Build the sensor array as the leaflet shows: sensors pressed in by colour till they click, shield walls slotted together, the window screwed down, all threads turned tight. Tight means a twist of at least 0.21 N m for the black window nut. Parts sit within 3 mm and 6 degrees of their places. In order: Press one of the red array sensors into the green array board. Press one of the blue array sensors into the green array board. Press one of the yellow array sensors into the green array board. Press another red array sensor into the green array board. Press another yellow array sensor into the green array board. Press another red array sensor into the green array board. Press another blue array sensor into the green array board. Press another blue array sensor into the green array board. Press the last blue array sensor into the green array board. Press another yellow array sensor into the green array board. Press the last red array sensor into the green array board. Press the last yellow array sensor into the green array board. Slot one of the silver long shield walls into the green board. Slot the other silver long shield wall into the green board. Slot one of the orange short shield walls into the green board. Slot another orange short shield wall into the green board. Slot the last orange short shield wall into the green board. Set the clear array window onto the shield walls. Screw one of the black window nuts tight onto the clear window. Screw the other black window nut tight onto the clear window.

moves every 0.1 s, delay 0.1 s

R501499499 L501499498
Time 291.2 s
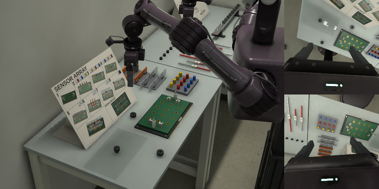C535 R550695673500600500486500401110e625619659 L488699573500600500514500599110e532624510

R501497499 L501498498
R501493498e497493501 L501493499e500495503
R502486498e498486501 L502486499e499487503
R502480498e497481501 L502480498e499482502
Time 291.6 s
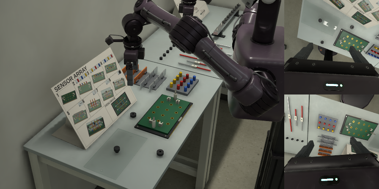C535 R550692673500600500486500401110e625615658 L488696573500600500515500599110e532621510

R502476498e497478500 L502476498e501480503
R501473499e496477499 L501474498e502478505
R501476499e496478500 L501476499e501480504
R501479499e497479501 L501479499e499481503
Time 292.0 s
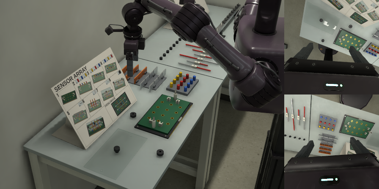C535 R550681672500600500486500401110e625606658 L488685573500600500514500599110e533612511

R501478499e497478501 L501479499e500480503
R501478499e497478501 L501479498e500480503
R501478498e497479501 L502479498e500481503
R501479498e497480501 L502479498e499481503
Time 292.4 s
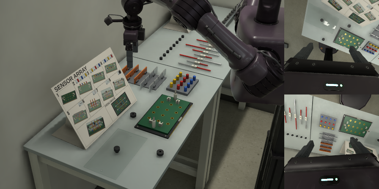C535 R550672673500600500486500401110e625596658 L488676573500600500515500599110e533602511

R501480498e497480501 L501480498e499481503
R501480499e497479501 L501480499e499481503
R501479499e497479501 L501479499e499481503
R501478499e497479501 L501479499e500480503
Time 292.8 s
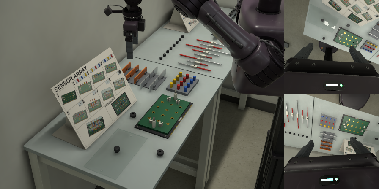C535 R550663673500600500486500401110e625587658 L488667573500600500514500599110e532593511

R502480498e497480501 L502481498e499481502
R502484498e497482503 L502484498e498483501
R501490498e497488503 L502490498e498489502
hold
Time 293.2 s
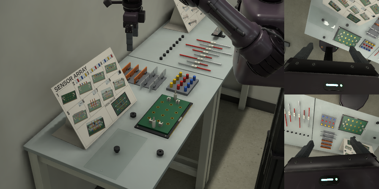C535 R550657673500600500486500401110e625580659 L488661573500600500514500599110e532586510

hold
hold
L501499498
hold
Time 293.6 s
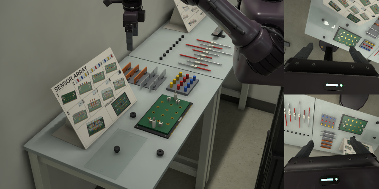C535 R550657673500600500486500401110e625580659 L488661573500600500514500599110e532586510

B501499502
B503496512
B507490527
B512484542
B516480554
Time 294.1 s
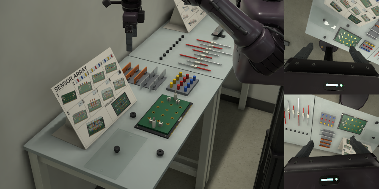C535 R543656671500600500491500400110e614580664 L486660568500600500509500600110e533586509

B519477563
B520475568
B521475569
B520476566
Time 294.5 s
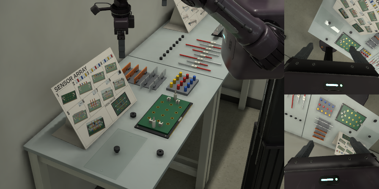C535 R512657667500600500511499401110e584580673 L477661555501600500489500599110e536586504

B517478560
B514482551
B511487538
B506492522
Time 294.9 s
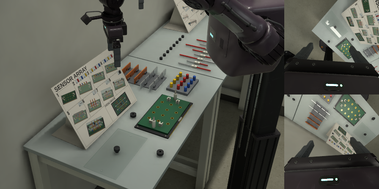C535 R487657657500600500528500404110e560580675 L472661540500600500472500596110e539585501

hold
hold
R510509501500495500460 B500500500
R514521502500490500460
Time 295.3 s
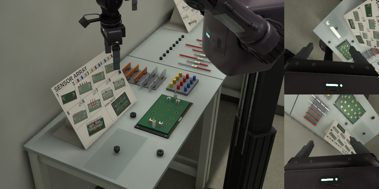C535 R485657655500600500531500405110e559581676 L473661538500600500470500595110e539585501

R517533503500486500460
R522541505500482500500
R526544506500479500460
R528544505500479501460e513510507
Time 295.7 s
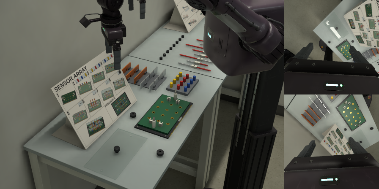C535 R493673657501600500553499415086e564587682 L472661538500600500470500595110e539586501

R529543504500480501460e510508505
R529543504501480501460e507516510
R527544504501479500500e504515511
R526545505500479500500
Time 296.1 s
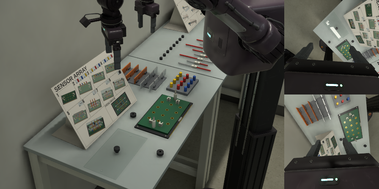C535 R503690660500600500574500433059e568591685 L473661538500600500470500595110e539586501

R526545506500479500500
R527544506500479500500
R528543505500480500500
R528543504500480501500
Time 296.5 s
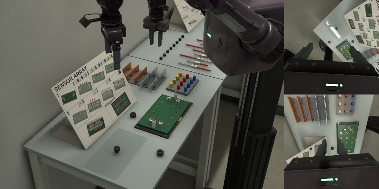C535 R516714663501600500593499464030e566594687 L472661538500600500470500595110e539586501

R527544505500479501500
R527544506501479500500
R527544506501479500500e473518509
R527544505500479501500
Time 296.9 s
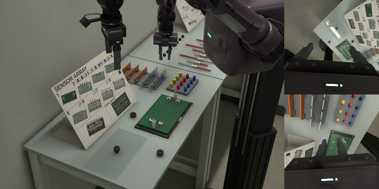C535 R527734665500600500600500495030e556601690 L472661538500600500470500595110e539586501

R527544505500479501500
R526544504500479500500
R526543504500480500500
R524540504500482501500
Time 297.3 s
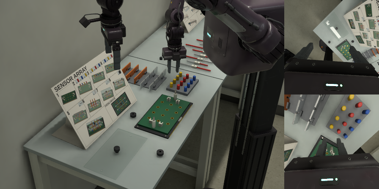C535 R539754667500600500596500527030e546615694 L472661538500600500470500595110e539586501

R517530503500487501500
R510519501500493500500
R504509500
hold
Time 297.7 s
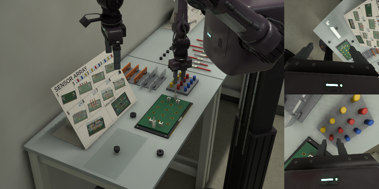C535 R545766669500600499591500542030e542625695 L472661538500600500470500595110e539586501

hold
hold
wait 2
R502499499
hold
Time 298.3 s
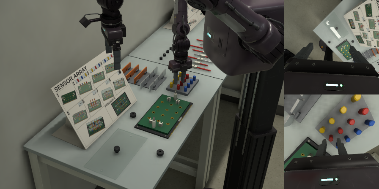C535 R545766669500600500591500542030e542625695 L472661538500600500470500595110e539586501

hold
hold
R502506499
R501513499
R501515500
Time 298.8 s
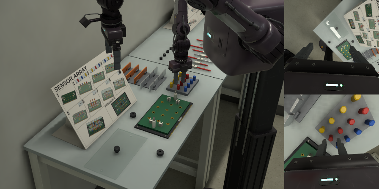C535 R545768669500600500591500542030e541628695 L472661538500600500470500595110e539586501

R501513500
R501507499
hold
hold
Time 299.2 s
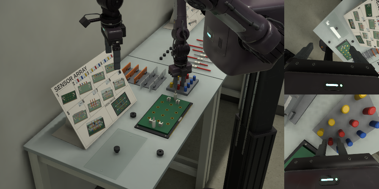C535 R545773669500600500591500542030e540631695 L472661538500600500470500595110e539586501

hold
hold
R501499499500500500470
hold
hold
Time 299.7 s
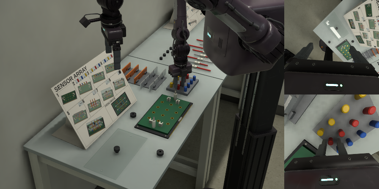C535 R545773669500600500591500542030e540631695 L472661538500600500470500595110e539586501

hold
hold
hold
R502500500
hold
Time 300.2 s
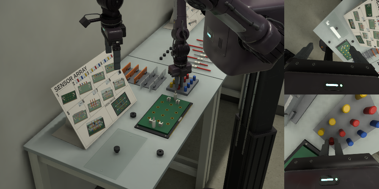C535 R544773669500600499591500542015e540631695 L472661538500600500470500595110e539586501

R502496500
R502490500
R499482495500502500500
R492475485500506501500
R484478472501511500500
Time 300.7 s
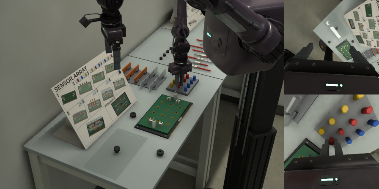C535 R544767667500600499592500540015e542625695 L472661539500600500470500595110e539586501

R476489461501516500500
R472497454500518500500
R471499453500519500500
R471499454500520500500
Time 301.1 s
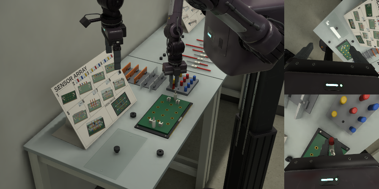C535 R533763650500600500599500517015e539632694 L472661538500600500470500595110e539586501

R472499453500520500500
R473500453500519500500
R473500453500519500500
R472499453501520500500e469539475
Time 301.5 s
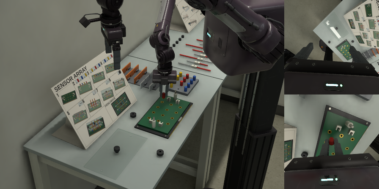C535 R520763629500600499599500487015e529649689 L472661538500600500470500595110e539586501

R472499453501520500500
R474503458501518500500
R479510465500515500500
R487513476500510500500
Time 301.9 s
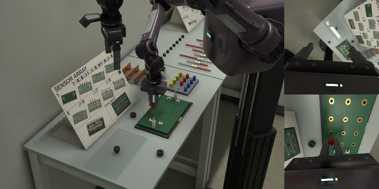C535 R508764610500600500592500460015e518664675 L472661538500600500470500595110e539586501

R496511490
R501507498
hold
hold
